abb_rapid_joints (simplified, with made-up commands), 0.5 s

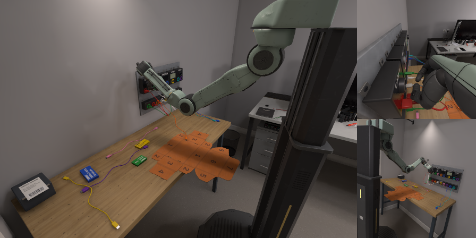R joints 15 46 78 -49 -104 106, 716 -348 311, 43 -35 -83, -64 -77 -1, 0, tips 22 43 128, 24 70 130, 8 52 85, -14 48 77. Torso joints 697. Base. Camera 182 761 689, 27 -85 -45, -95 -30 0
MoveAbsJ [15.0,45.8,77.6,-48.6,-103.7,105.6], v10, fine, tool0;
g_MoveTo 0.0;
Set_thumb [22.4,42.9,128.3];
Set_index [24.3,70.0,129.9];
Set_middle [8.2,51.6,84.9];
Set_ring [-13.6,48.5,77.2];
Set_torso [697.4];
Set_base [0.0,0.0,0.0];

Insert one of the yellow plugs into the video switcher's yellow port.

MoveAbsJ [19.1,36.3,102.7,-37.9,-105.5,77.0], v300, fine, tool0;
g_MoveTo 6.8;
Set_thumb [22.2,37.0,129.6];
Set_index [23.5,74.2,130.8];
Set_middle [8.2,52.1,89.2];
Set_ring [-13.6,48.5,80.2];
Set_base [-0.4,0.0,0.0];
